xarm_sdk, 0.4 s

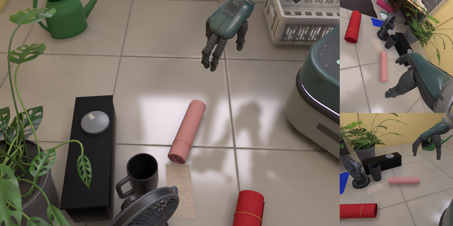R 305 -321 237, 0 0 -100, 100 -3 0, 92, tips 15 -8 124, 23 98 125, 6 102 125, -10 40 66, -21 39 60. Camera 805 14 743, -42 -46 -78, -73 68 0
arm.set_servo_cartesian([305.5, -321.3, 236.8, -180.0, -0.1, 88.5])
arm.set_gripper_position(818)
arm.move_thumb(15.1, -7.7, 124.0)
arm.move_index(23.1, 97.5, 125.5)
arm.move_middle(6.1, 101.8, 125.3)
arm.move_ring(-9.7, 39.8, 66.4)
arm.move_little(-21.5, 38.9, 60.0)

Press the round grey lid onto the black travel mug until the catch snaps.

arm.set_servo_cartesian([389.7, -358.8, 237.6, -180.2, 0.0, 81.8])
arm.set_gripper_position(669)
arm.move_thumb(15.1, 2.5, 125.7)
arm.move_index(23.2, 93.4, 125.9)
arm.move_middle(6.0, 95.7, 125.3)
arm.move_ring(-9.8, 39.8, 65.2)
arm.move_little(-21.5, 38.9, 58.4)
